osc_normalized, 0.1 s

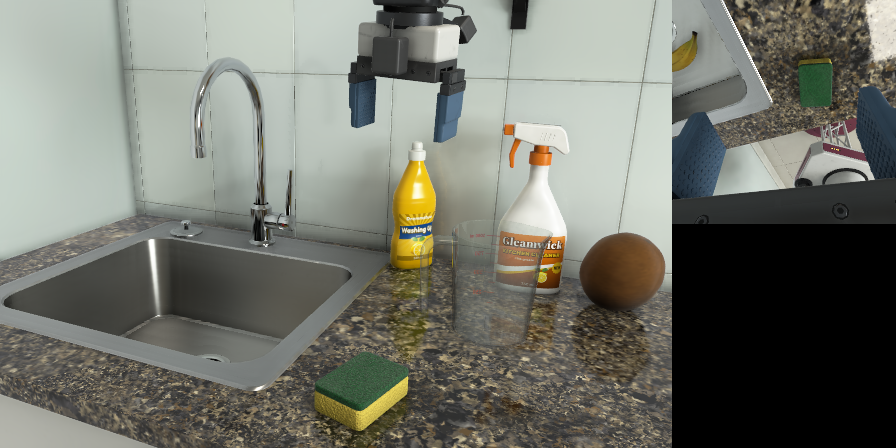R 661 426 296, 5 10 -99, 43 -90 -7, 94. Camera 273 -94 366, 48 83 -28, 87 -50 1

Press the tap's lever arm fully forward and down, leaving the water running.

[0.013, 0.148, -0.051, 0.017, -0.017, 0.101, -1.00]
